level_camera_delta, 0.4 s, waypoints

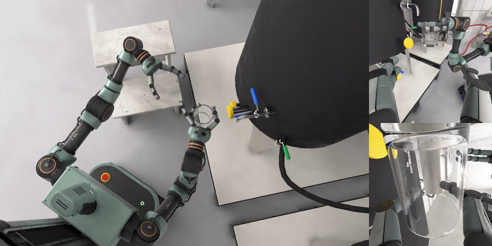R 84 1111 387, 24 1 97, -97 -5 24, 77, tips 0 -31 143, 12 27 146, -12 100 131. L -66 1168 505, 66 19 -72, -74 0 -68, 125, tips 0 72 146, 12 -71 147, -12 -70 147. Camera 1802, 0 96 28, 100 0 0

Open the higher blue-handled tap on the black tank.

R558495475504548514485t500516497i500479495m500499500 L500500500500500500499t500500500i500500500m500500500
